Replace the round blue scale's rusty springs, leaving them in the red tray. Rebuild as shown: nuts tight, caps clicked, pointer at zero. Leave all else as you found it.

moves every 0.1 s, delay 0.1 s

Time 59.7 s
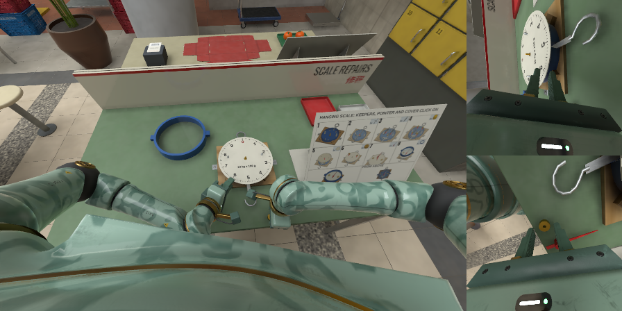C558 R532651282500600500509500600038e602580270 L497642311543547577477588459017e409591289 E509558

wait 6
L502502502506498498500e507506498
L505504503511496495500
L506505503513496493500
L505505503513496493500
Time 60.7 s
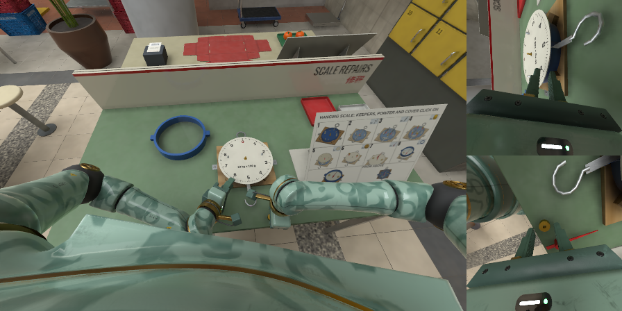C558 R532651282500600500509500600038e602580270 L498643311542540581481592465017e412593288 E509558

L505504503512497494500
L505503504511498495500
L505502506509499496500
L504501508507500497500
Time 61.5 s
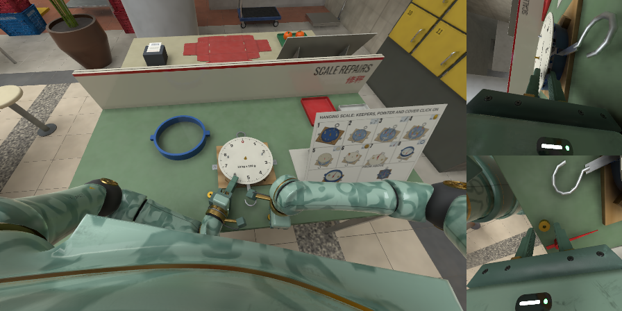C558 R532651282500600500509500600038e602580270 L501646315542514590494599488017e419600282 E509558

hold
hold
hold
hold
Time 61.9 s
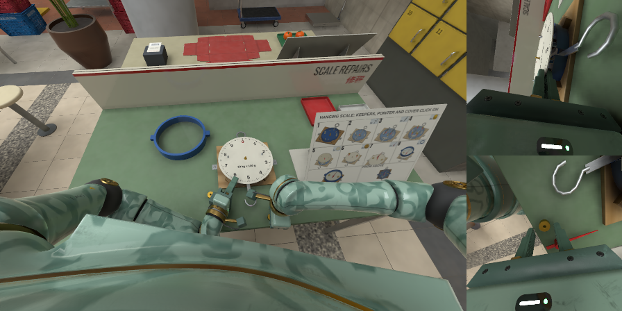C558 R532651282500600500509500600038e602580270 L502645316542512590494599489003e419600282 E509558

hold
L499496500505499497500
L499489500510499495500e505503497
L499476500509500496500
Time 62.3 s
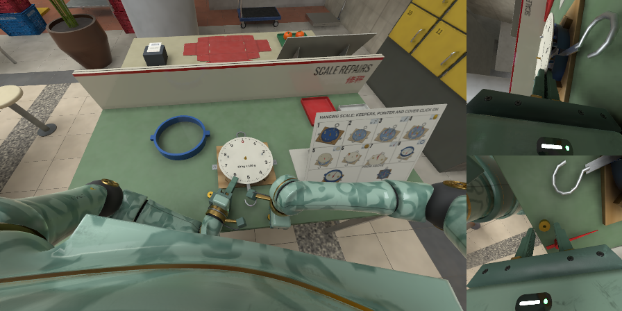C558 R532651282500600500509500600038e602580270 L501645316542508590496600493002e420601281 E509558

L499463501505500497500
L490461504504499498500
R500496500 L479466508503497498500
R500480501 L464479514503495499500e471484504
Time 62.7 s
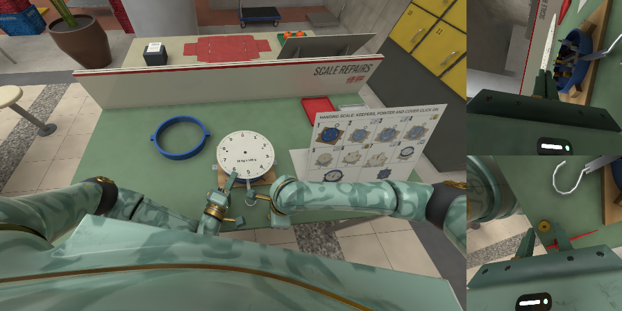C558 R532651282500600500509500600038e602580270 L500633316542500591500600500002e416598283 E509558

R499464504500502500497 L452492518502494499500e468482502
R497467515500511500500 L446499520502494499500e466480498
R495479526500520500500 L445500521501494500500e466480496
R493491535500527499500 L446500521501494500500e469480495
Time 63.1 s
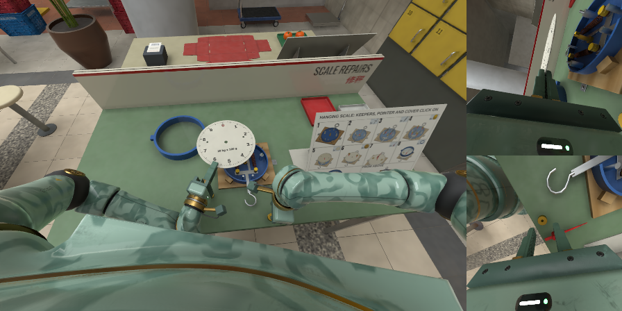C558 R531641285500600501515500599035e603574274 L481628323535498594501600502002e402591284 E509558

R493497539500530500500 L447499521501494500500e471480494
R492498541500532500500 L446499521501493500500e474479493
R492499540500531500500 L446500519501493500500e477480493
R492499541500531500500 L446501519501493500500
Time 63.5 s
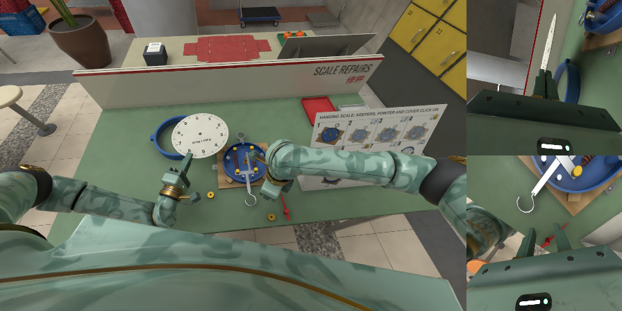C558 R529638301500600500555500584035e597572280 L459628332526498596500600502002e389582282 E509558

R492500541501531501500 L450503518501494500500
R492499542501532501500 L462512514499496500500
R493499541501531500500 L476522509498497500500
R493499541501531500500 L489529504496498501500
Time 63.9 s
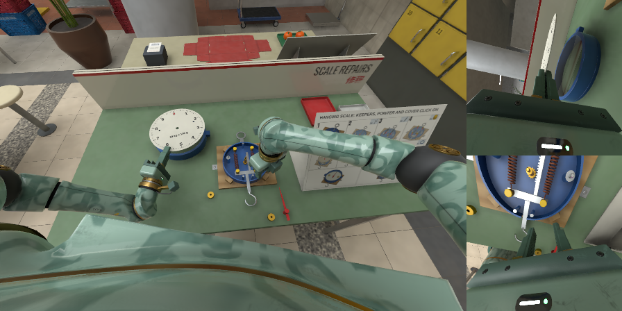C558 R525638318500600499586500550035e589571285 L438630340519498598500600502002e382575279 E509558

R492500541501531500500 L497531500495499501500e511511504
R492499541501531500500 L500526499493500501500
R493499541501531500500 L500518500491500502500
R493499540502531500500 L500515499487500503500
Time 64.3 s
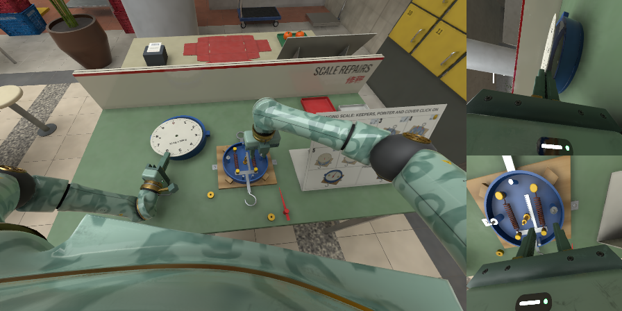C558 R522638335500600499600500507035e577569291 L435642341517506598499600494002e386579280 E509558

R493499536502528500500 L501515498483500503500
R495499526501519500500 L501511499486500502500
R498500515501510500500 L500505499
R500500505
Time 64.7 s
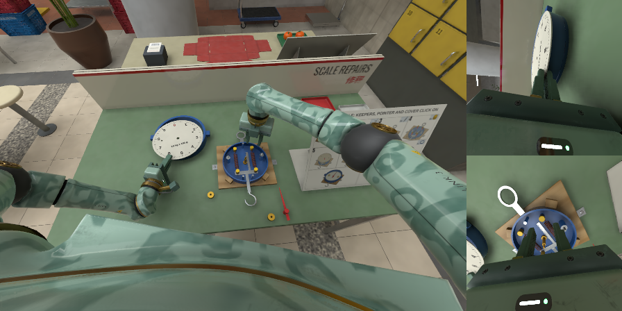C558 R519638350500600499595500468035e562566294 L435647341516523596496597478004e385576281 E509558

hold
hold
R500500500
hold
